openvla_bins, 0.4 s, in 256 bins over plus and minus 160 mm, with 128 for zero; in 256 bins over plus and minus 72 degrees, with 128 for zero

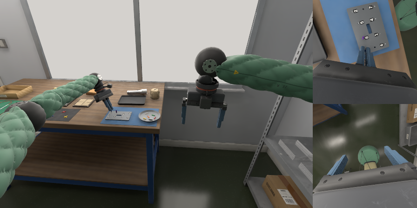R 158 63 559, 0 88 47, 98 9 -17, 110. L -302 30 1040, 42 89 17, -54 40 -74, 4. Camera 551, 0 -88 -47

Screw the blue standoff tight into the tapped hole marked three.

129 128 128 128 128 128 255 127 128 128 127 128 128 34
